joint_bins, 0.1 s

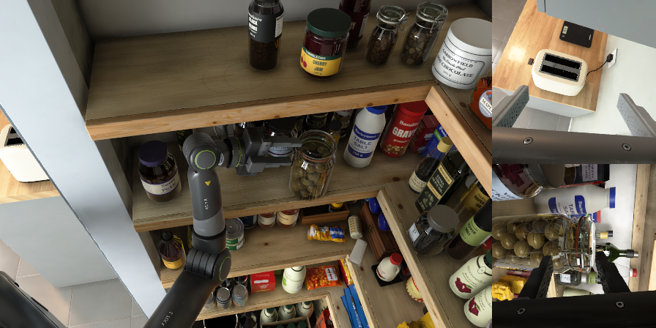R joints 78 3 85 -44 -102 113, 697 -225 1475, 73 -62 -28, 22 -18 96, 52. L joints 31 130 99 -80 92 64, 381 549 1512, 45 47 -76, 80 -59 11, 110. Torso joints 828. Camera 191 -458 2130, 50 35 -79, 58 -82 0

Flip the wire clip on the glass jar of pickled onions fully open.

128 129 126 129 129 129 121 128 128 128 128 128 128 255 128
